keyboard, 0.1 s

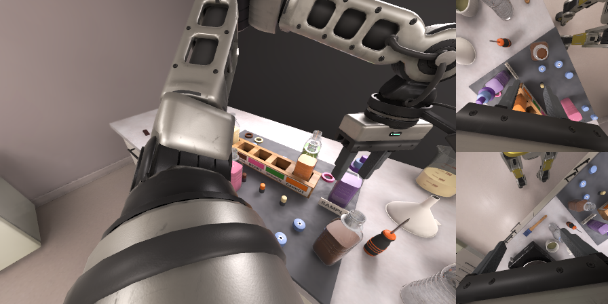R 308 83 -72, 0 100 0, -28 0 96, 110. L 255 229 236, 0 100 1, -100 0 -6, 48. Base. Head 74 37. Camera 463, 0 60 80, 100 0 0

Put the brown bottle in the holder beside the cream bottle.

L> a2 f6 s17
